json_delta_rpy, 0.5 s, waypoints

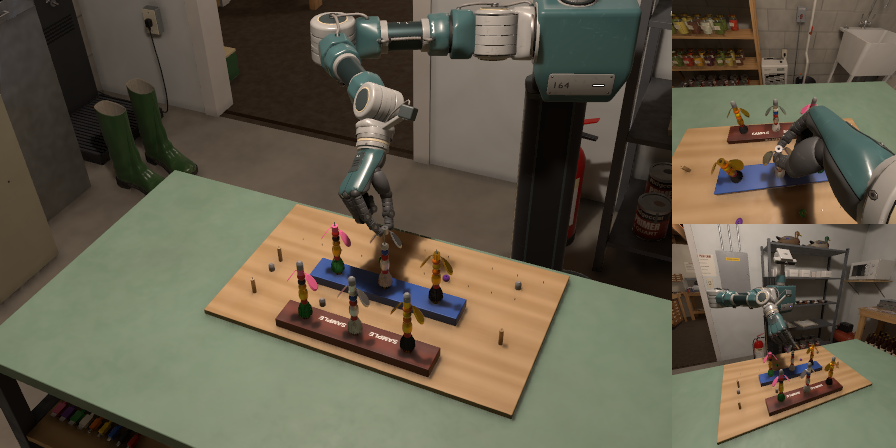R 566 -367 175, 38 40 -84, 73 -68 0, 2, tips 15 34 124, 16 56 126, 7 44 66, -10 41 59, -21 41 53. Base. Camera 1659 -247 1054, -77 -14 -62, -13 99 -6

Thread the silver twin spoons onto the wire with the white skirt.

{"arm": {"position": {"x": -1.5, "y": -0.9, "z": -2.5}, "rotation": {"roll": -0.1, "pitch": 0.3, "yaw": -5.5}, "grip": 0.00, "thumb": {"thumb_x": 0.1, "thumb_y": 4.7, "thumb_z": -1.4}, "index": {"index_x": 0.4, "index_y": -4.4, "index_z": -1.4}, "middle": {"middle_x": -0.1, "middle_y": -0.1, "middle_z": 0.2}, "ring": {"ring_x": -0.1, "ring_y": 0.2, "ring_z": -0.1}, "little": {"little_x": 0.5, "little_y": 0.1, "little_z": -0.3}}, "base": {"forward": -0.1, "left": -0.6, "turn_left": 0.0}}
